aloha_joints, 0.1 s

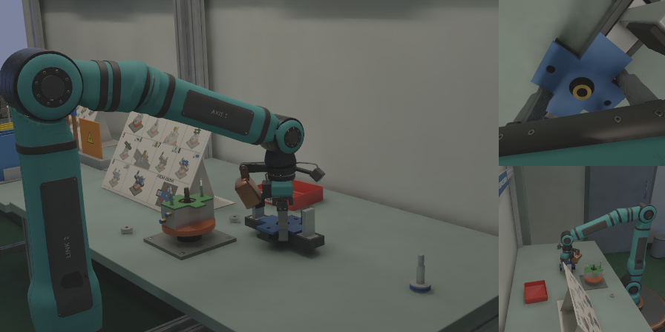R joints 5 -6 119 0 67 -143, 566 -45 39, 0 0 -100, -66 -75 0, 92. Camera -416 -1111 584, 62 74 -26, 76 -65 -4
[0.089, -0.107, 2.078, 0.002, 1.168, -2.504, 0.84]

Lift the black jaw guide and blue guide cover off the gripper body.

[0.089, -0.099, 2.101, 0.002, 1.136, -2.505, 0.74]
